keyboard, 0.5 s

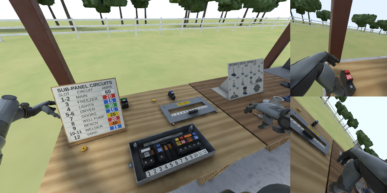R 552 410 350, 23 94 25, -8 -24 97, 69, tips 17 4 123, 27 89 125, 6 89 125, -13 40 67. L -550 488 485, 66 71 25, 32 3 -95, 95, tips 16 9 123, 29 -103 125, 6 -102 125, -13 -40 67. Base. Camera 560, 0 61 79, 100 0 0

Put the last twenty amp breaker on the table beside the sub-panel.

L> d12 f16 w1 k1 l1
